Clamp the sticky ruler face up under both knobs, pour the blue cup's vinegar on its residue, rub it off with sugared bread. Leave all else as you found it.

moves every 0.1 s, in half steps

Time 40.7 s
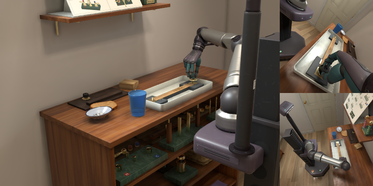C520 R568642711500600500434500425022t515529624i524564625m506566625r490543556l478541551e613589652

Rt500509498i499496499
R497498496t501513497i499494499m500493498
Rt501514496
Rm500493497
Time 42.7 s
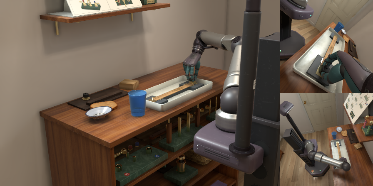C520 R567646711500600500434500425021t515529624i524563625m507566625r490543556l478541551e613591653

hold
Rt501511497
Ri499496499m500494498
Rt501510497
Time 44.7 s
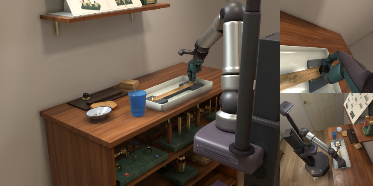C520 R566646711499600500493500600021t514530624i524563625m506566625r490543556l478541551e588548611

R498500499499586497500t504515496e401506495
R498500499499592497500t504514496i499494498
R497500501499606497500t503513496
R497500501499620497500
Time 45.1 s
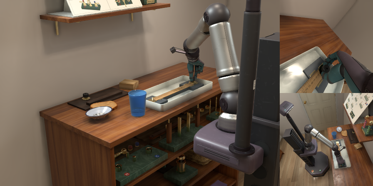C520 R566646711498600499547501588021t515530624i524564625m506566625r490543556l478541551e571549611

R499500502499630497500
R499500502499634497500
R500500500499636497500
R498500499499636497500t503515496e449588595
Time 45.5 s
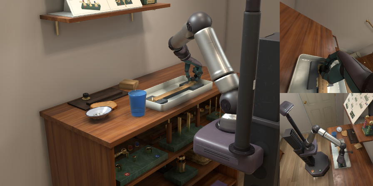C520 R566646712499600501596501527021t515529624i524563625m506566625r490543556l478541551e556560621

R498500499498636499500
R498500499497634501500t502513497m500492498
R499500497497600501500t501505499i499498500m500497499
R499500497497556501500t500499500i500501500m500501500
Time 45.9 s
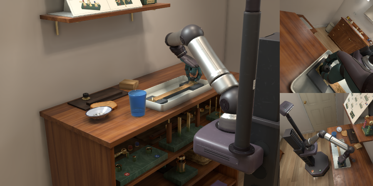C520 R567646712500600501590501457021t515529624i524564625m506566625r490543556l478541551e553575638

Rt500497500i500503500m500502500
R496500498497500501500t500495500i500504500m500504500
R496500498497462501500t500492500i500508500m500507500r500498503l500500501
R496498498500416500500i500508500r500499503l501498505
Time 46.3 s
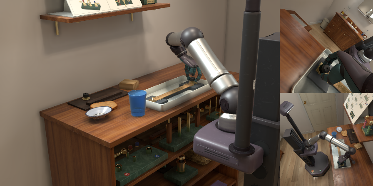C520 R566647712500600500586500449031t515524624i524569625m506571625r490543556l478541551e553576639

R498496495500382500500i500505500m500502500r500498507l500499504
R498496495501368498500i500501500r500500504
R498498495501364498500r500499503l501499503e543412407
R497498496501362498500r500500502l501499503
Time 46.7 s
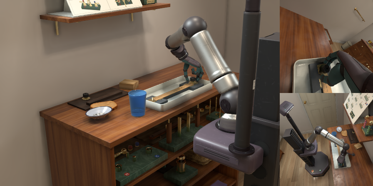C520 R566647712500600500599500511039t514520624i524574625m506573625r490541562l478540555e555561623

R498498495500362500500l501499503
R498498495500364500500r500500502
R499498493502374501500r500500502l500500502
R501498494502388501500
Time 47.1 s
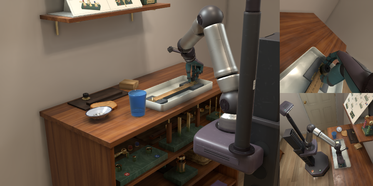C520 R566647712500600499559501581038t514520624i524573625m506573625r490541564l479539559e569550612

R502498496502400501500r500499501
R504498497502412501500r500499501
R505496498502420501500
R505496498502424501500
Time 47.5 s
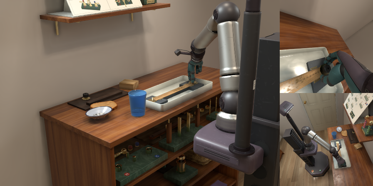C520 R565647711500600499497501600038t514520624i524573625m506573625r490540566l478539560e585548611

R503496499502424501500e622516522
R503498499502420501500
R504496500501414503500
R505496498501406503500
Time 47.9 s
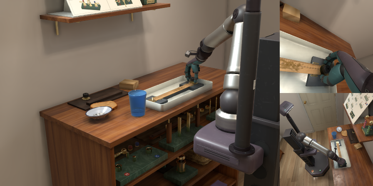C520 R566647711502600499450502587038t514520624i524573625m506573625r490540566l478539560e606552616

R504494500500392504500
R504494500501378503500
R506496501501368503500
R506498501499364502500
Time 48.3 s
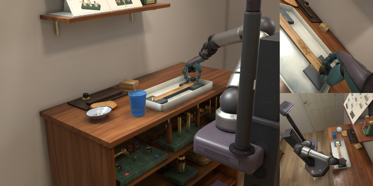C520 R566646711501600501406501533038t514520624i524573625m506573625r490540566l478539560e627568628

R504500500497364501500
R504500500497364501500t501505500i500493500m501495500
R504502500497364501500i500491500
R503500499498376499500i500496500m500495500
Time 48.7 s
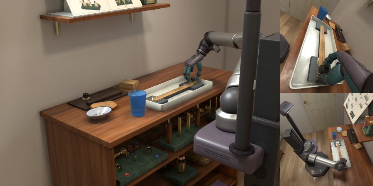C520 R567646711500600501407500462034t515522624i524570625m506571625r490540566l478539560e623587646

R501500498496418498500t500504500i500496500m500495500
R502500496t500504500i500501500m500496500
hold
Rt500501500i500499500m500499500
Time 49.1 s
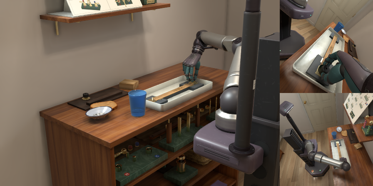C520 R567646712500600500434500425025t515527624i524567625m506567626r490540566l478539560e614592653

R502500496500500500500t501506498i499495499m500496498r500500499l501500499
Rt501513496i499492498m500492497r500500497l501500497
Rt501516496i499492498m499491497
R501498498500514500500r500500497
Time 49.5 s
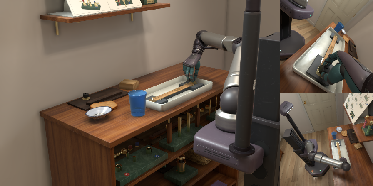C520 R567647711499600500434500424022t515528624i524565625m506566625r490540564l479539558e614592653

R499498497501556498500i499493498m500490497r500500497l501500497e548478469
R500498496501598498500t501511497i499495499m500492497
R500498496500624500500r500500497
R500498496499634502500t502512497i499494499m500491497r500500497l500500498
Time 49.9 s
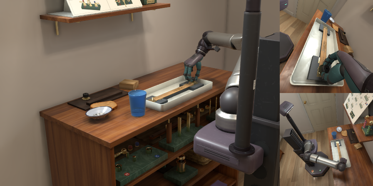C520 R567647711501600500407501463022t515529624i524565625m506566625r490540561l480539555e625585645

R500498496501638503500t502514496i499493498l500500498
R498498495502638501500r500501497l500501498
R498498495502638501500
R497500496500632500500i499494498l500501499
